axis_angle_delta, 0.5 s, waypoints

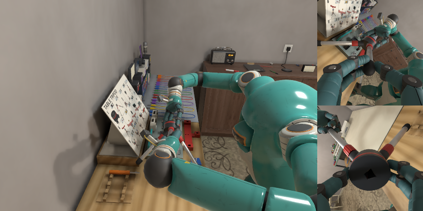R 446 8 255, 3 89 -45, 51 -40 -76, 56, tips 0 -39 145, 12 35 146, -12 34 146. L 458 197 329, -5 -93 -35, -65 -24 72, 8, tips 0 14 144, 12 -9 145, -12 -14 146. Base. Camera 453 751 747, 6 -88 -47, -100 -8 1

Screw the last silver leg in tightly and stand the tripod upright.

right position: 0.0 -0.1 0.1; rotation: 0.84 -0.12 -0.53 0.2; gripper: 4.1; thumb: 0.0 3.8 -1.3; index: 0.0 -3.1 -1.0; middle: 0.0 -3.1 -1.0
left position: -0.1 0.1 -0.1; rotation: -0.06 -0.94 -0.35 22.5; gripper: 1.1; thumb: 0.0 0.3 0.0; index: 0.0 -0.2 0.0; middle: 0.0 -0.2 0.0
base: 0.0 0.0 0.0
